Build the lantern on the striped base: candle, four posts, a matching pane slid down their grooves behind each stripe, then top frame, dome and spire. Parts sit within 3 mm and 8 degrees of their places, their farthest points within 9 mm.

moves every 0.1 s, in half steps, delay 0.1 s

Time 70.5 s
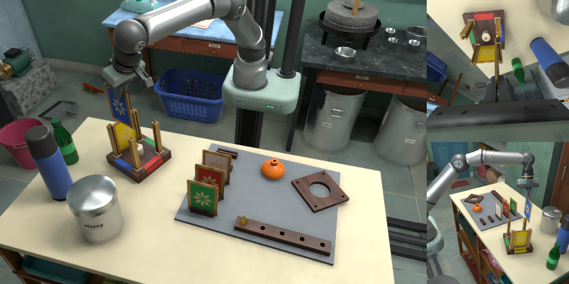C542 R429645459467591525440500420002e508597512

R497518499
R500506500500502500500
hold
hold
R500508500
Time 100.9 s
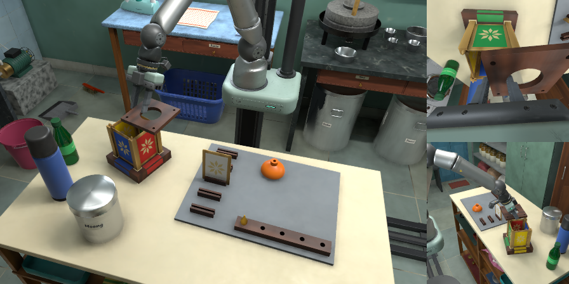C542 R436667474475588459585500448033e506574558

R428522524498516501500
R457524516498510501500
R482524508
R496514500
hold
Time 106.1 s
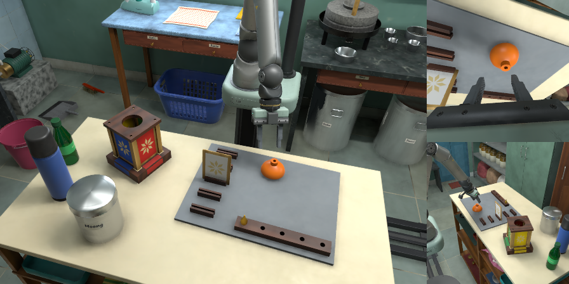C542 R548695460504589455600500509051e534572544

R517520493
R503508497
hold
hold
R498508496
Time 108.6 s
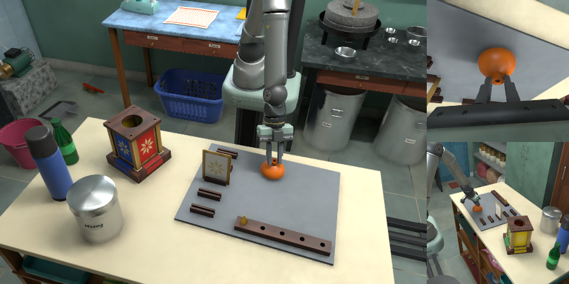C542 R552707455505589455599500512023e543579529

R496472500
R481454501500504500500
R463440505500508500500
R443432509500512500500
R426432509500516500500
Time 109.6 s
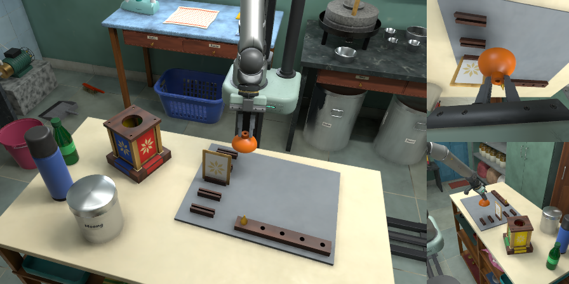C542 R523679458495589455599500490023e529570554

R407450511500520500500
R405452511500520500500
R403454512500520500500
R403458512500522500500
R403460512501522502500
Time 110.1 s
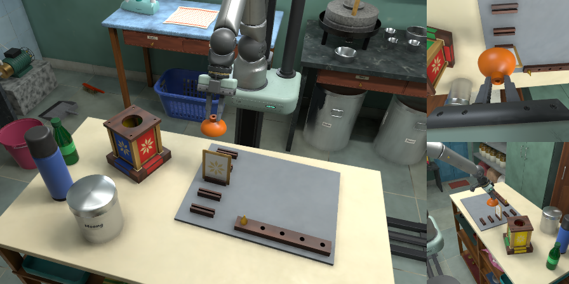C542 R496665461488589457596499471023e529568561

R401464513501522502500
R400468514500522500500
R399472512500522500500e470504495
R397476513498522501500e465506493
R396482515500522500500
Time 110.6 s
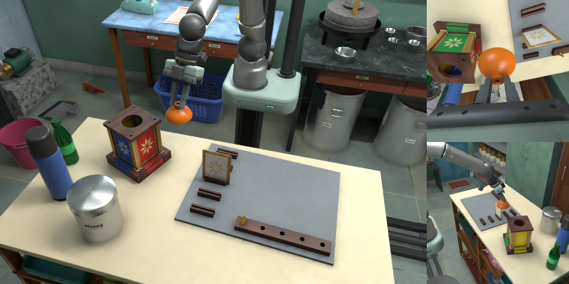C542 R472656464479589460589500453023e524569561

R398488515501522502500
R395496513501524502500
R398506515500524500500
R410520512500520500500
R428530509499516503500
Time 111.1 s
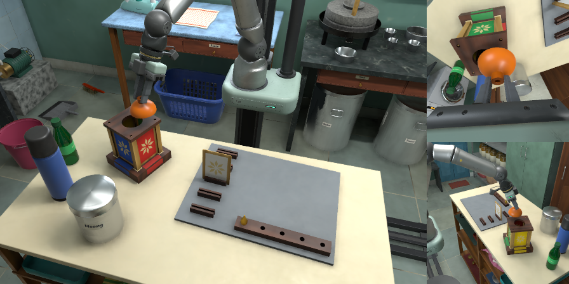C542 R440655469471590467575500434023e512572556

R457532505
R482528503500504500500
R496516502
hold
hold
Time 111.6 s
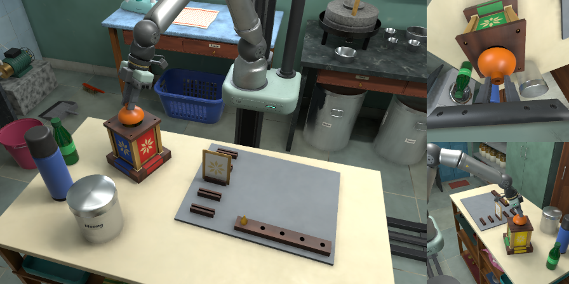C542 R432662470468589468571500429023e506575552

hold
R500506500
R500512500499500503500
R500518500
R500518500
R500516500
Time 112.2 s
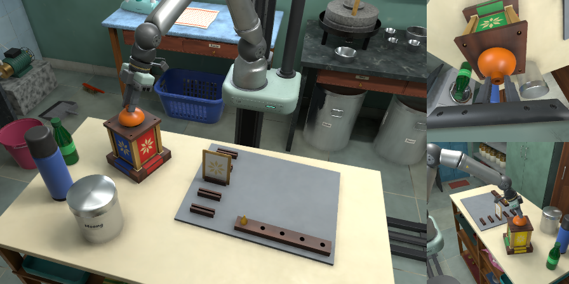C542 R432664470467589468571500429023e505576551

R500512500
R500506500
hold
hold
R500504500500498500522
hold
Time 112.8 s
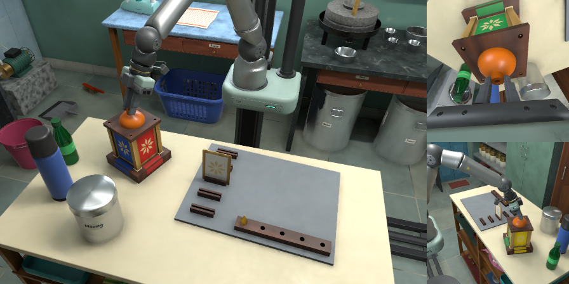C542 R432666470467589468571500429023e505576551

R500504500
hold
R501492502
R503478503
R511460500500500500504
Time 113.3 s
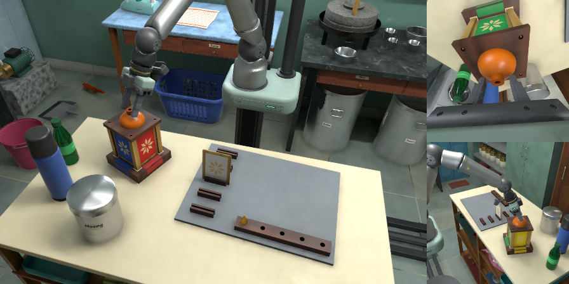C542 R432667470468589468571500430045e505576551

R519446494500498500500
R537448480500494500500
R559464460498488501500
R576488444498482501500
R583510439498480501500
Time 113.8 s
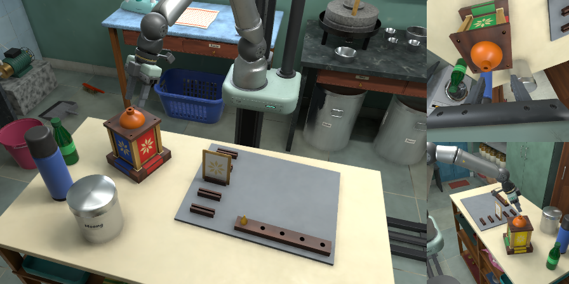C542 R441655465469589465575500433049e511573553

R584524437498482501500
R585532434498482501500e500506478
R584536437498482501500
R581538440498482501500
R583542439498480501500
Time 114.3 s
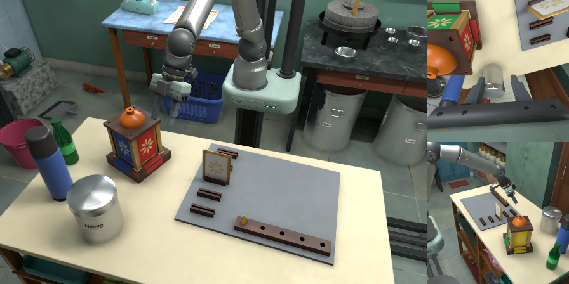C542 R462660450474588460584500446049e513574548

R581546440498480501500
R579546441498482501500
R579546441498484501500
R579548441498482501500
R578550443498482501500
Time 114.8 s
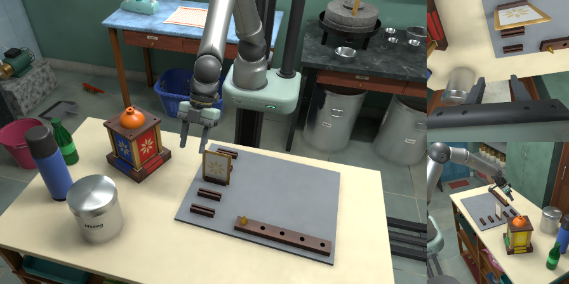C542 R486673431482587454593500464049e514579536

R578552443497482499500
R579552441497482499500
R576554442498484501500
R576554444498484501500
R573556446498484501500
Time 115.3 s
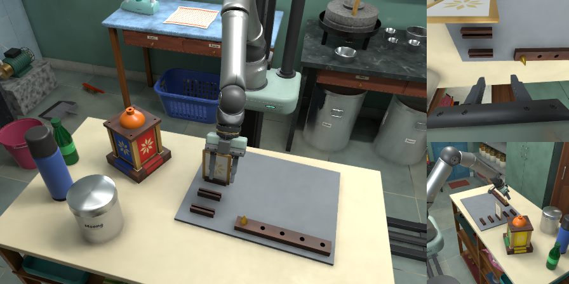C542 R508688415490586450598500480049e517587520

R561556449497486499500
R548550458497488499500
R528536473
R512522486498496501500
hold
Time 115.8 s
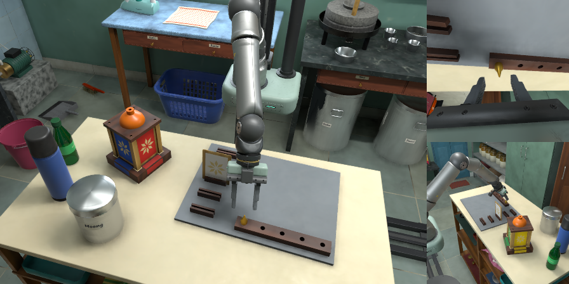C542 R523701404495586448600500491049e522598506

R498500501500500500500
hold
hold
R500510494
R498522490
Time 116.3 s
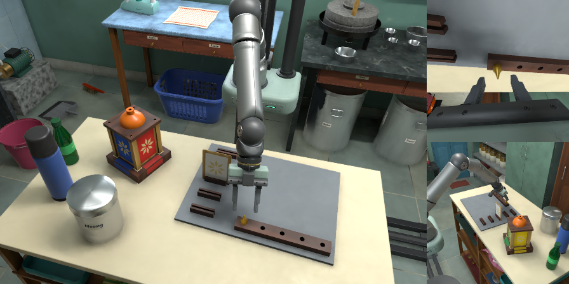C542 R523703403496585448600500492049e522599506

R498534486
R498540486
R500534485
R501522491
R500510496
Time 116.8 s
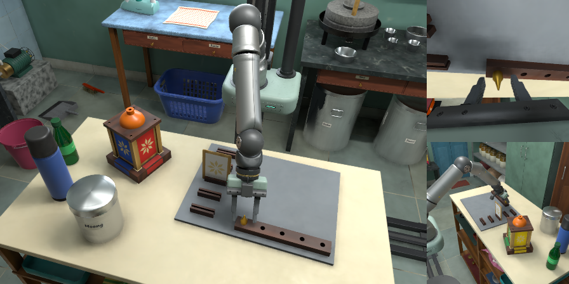C542 R523711399496585448600500492049e522605500

hold
hold
R498500501500500500460
R498500501500500500460
R500500500500500500466
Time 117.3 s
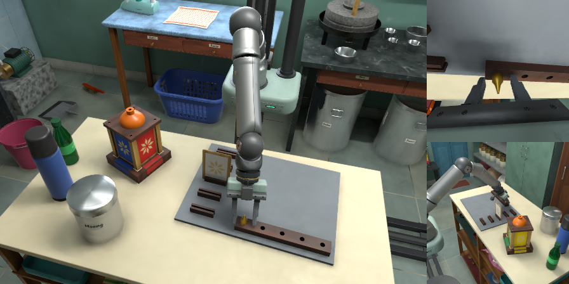C542 R523713398496585448600500492034e522606500

hold
hold
hold
R500486500
R499470503e488486514
R490456508500502500500
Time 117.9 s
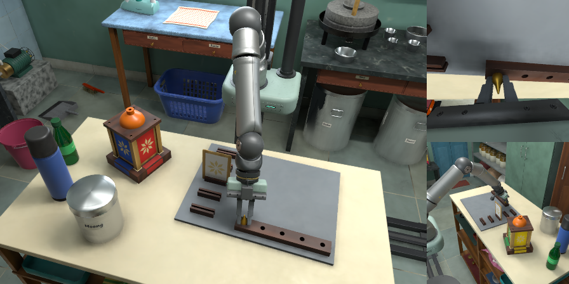C542 R523712398496585448600500492019e522606500

R480446515500504500500
R466434527500508500500
R449428539500512500500
R439428545500514500500
R436432549502514499500
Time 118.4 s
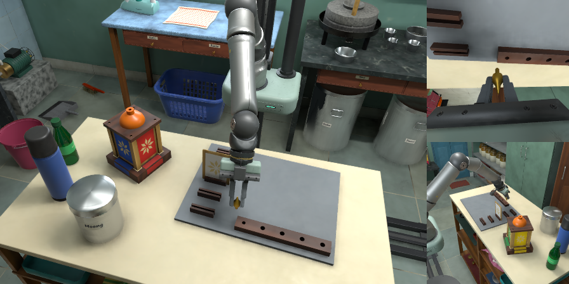C542 R515696404492585448599500486019e518595510

R435434551502514499500
R433436552500514500500
R431440553500516500500
R430442555500516500500
R428444556500516500500
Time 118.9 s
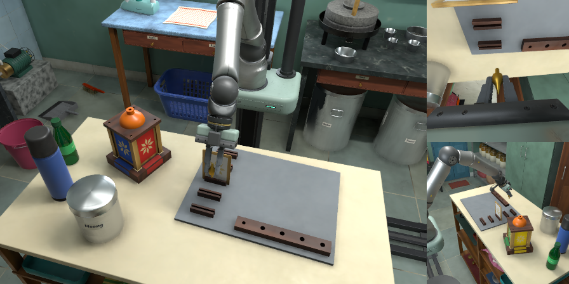C542 R497677418486585450596500472019e515584527

R428446556500516500500
R426450557502516499500
R424450558500516500500
R422454558500516500500
R421458561501518502500
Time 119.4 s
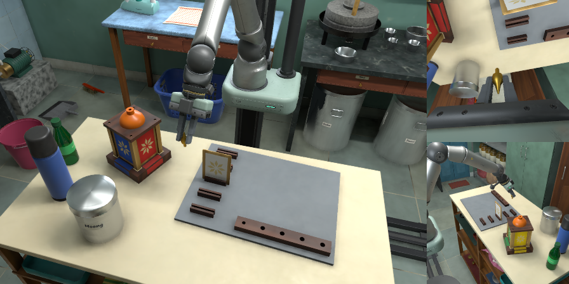C542 R476663434478585452591499458019e514576542

R420462562501518502500
R420466564500518500500
R419472564500518500500
R418478563500518500500e489494526
R417486565502520499500e485498521
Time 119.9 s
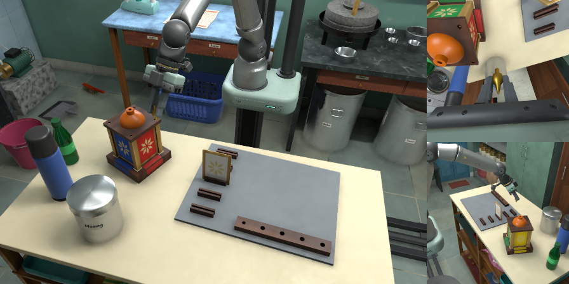C542 R454652452470585457582500443019e514573551

R417494565500520500500
R426506557501516502500
R439518547501512502500
R464526528500508500500
R486526512500504500500
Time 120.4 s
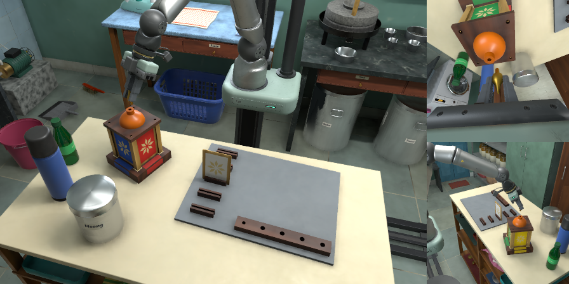C542 R433653468464585463572500431019e510573555

R497516503
hold
hold
hold
R501510497
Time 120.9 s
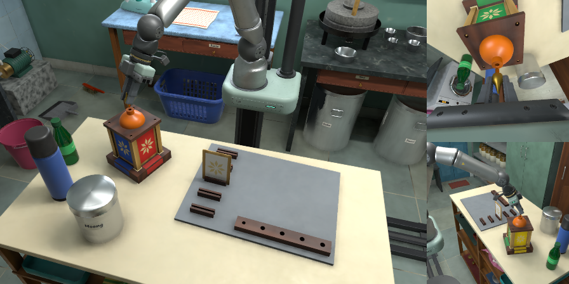C542 R432656470463585463571500429019e509574555

R501520497
R499526498
R500528500
R500528500
R500530500
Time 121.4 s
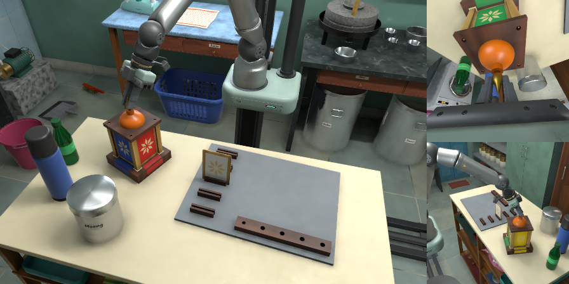C542 R432661469463585463571500429019e508574554

R499524498
R500514500
R500510500
R501504502
R501502502
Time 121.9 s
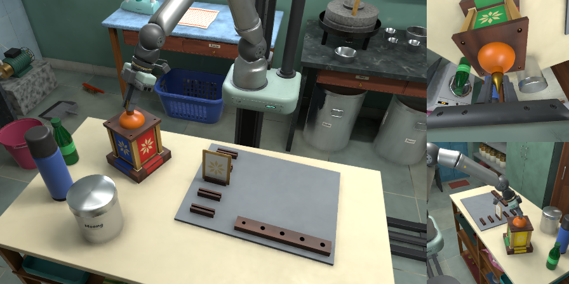C542 R432663469463585463571500429019e507575553

hold
R500502500
hold
R500502500499500498522
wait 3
R500498500500500500519
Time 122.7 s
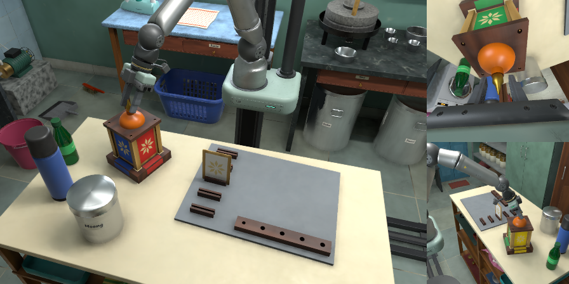C542 R432663469463585463571500429041e507575553

R503490501
R503478503
R508462510
R516450517
R529440527
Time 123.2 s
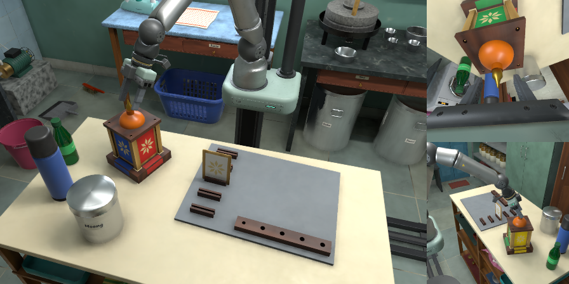C542 R433658470463585463571500429060e509573555

R537438537
R538444538
R535452533
R523466525
R515480515
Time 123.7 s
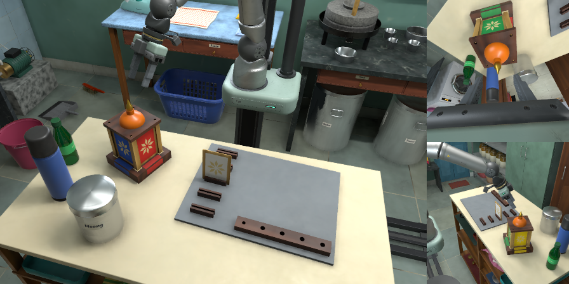C542 R441644478463585463571500429060e523568565

R507492506502500499500
hold
hold
hold
hold
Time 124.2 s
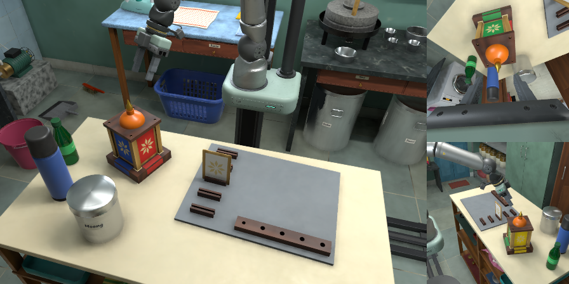C542 R444640481463586463571500429060e526568566

hold
hold
hold
hold
hold
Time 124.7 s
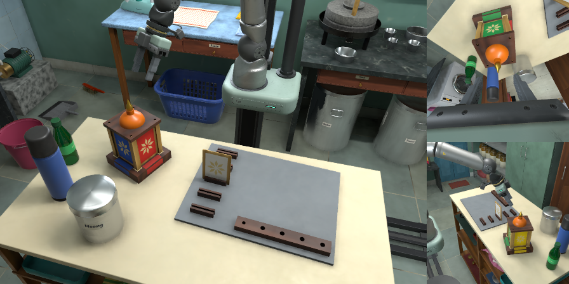C542 R444640481464586463571500429060e526568566

hold
hold
hold
hold
hold
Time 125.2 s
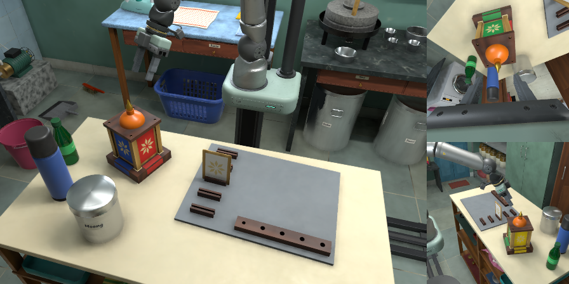C542 R444640481464586463571500429060e526568566

done
